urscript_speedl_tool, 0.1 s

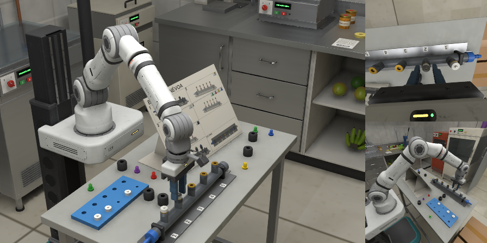R -18 885 1252, 0 100 1, -53 0 -85, 32. Camera 987, 0 46 89, 100 1 0

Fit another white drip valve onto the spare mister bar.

speedl(in_tool([-0.104, -0.004, -0.044, 0.00, 0.00, 0.00]), a=5)
rq_move(176)
